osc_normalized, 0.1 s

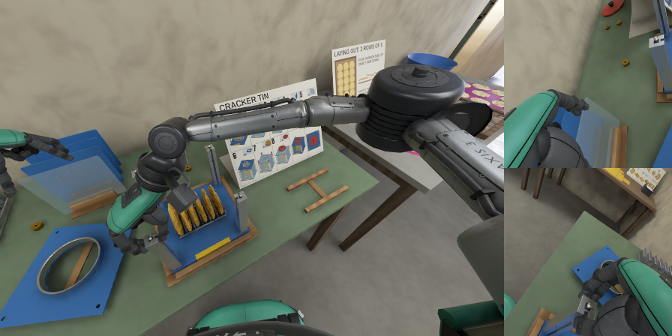R 279 164 184, -10 -2 -99, -38 92 2, 19, tips 15 30 124, 23 64 125, 6 64 125, -10 43 56, -21 39 53. L 456 442 223, 0 0 -100, -86 51 0, 96, tips 15 11 123, 23 -105 124, 6 -105 126, -10 -40 68, -21 -39 62. Base. Head -7 42. Camera 124 -10 544, 67 -9 -74, -12 -99 1

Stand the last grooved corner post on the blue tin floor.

[0.000, 0.000, 0.000, 0.000, 0.000, 0.000, 0.61, 0.007, -0.007, 0.000, 0.000, 0.013, 0.000, 0.000, 0.013, 0.000, 0.000, 0.000, 0.000, 0.000, 0.000, 0.000, 0.000, 0.000, 0.000, 0.000, 0.000, 0.000, -0.62, 0.000, -0.017, -0.003, 0.000, 0.014, -0.004, 0.000, 0.000, 0.000, 0.000, 0.000, 0.000, 0.000, 0.000, 0.000, 0.000, 0.000, 0.000, 0.000, 0.000]
